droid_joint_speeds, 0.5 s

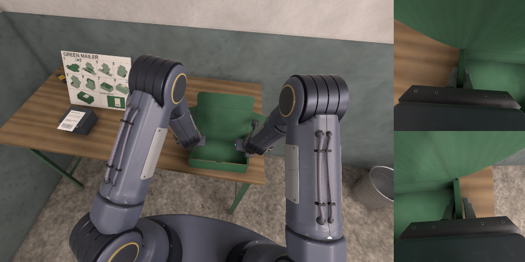R joints -23 61 -21 107 29 -9 -22, 526 -121 825, 44 2 -90, 5 -100 0, 21. L joints -26 61 -20 110 45 -15 -29, 516 113 832, 47 3 -88, 6 -100 0, 9. Torso joints 577. Base. Head 10 54. Camera 45 13 1581, 58 10 -81, 17 -98 0

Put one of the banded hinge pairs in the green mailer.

[-0.28, -0.27, -0.21, 0.18, 0.10, 0.19, 0.00, 0.73, -0.32, -0.22, -0.26, 0.18, 0.17, 0.18, -0.05, 0.73, 0.002, 0.000, 0.000, 0.000, 0.00, 0.00]
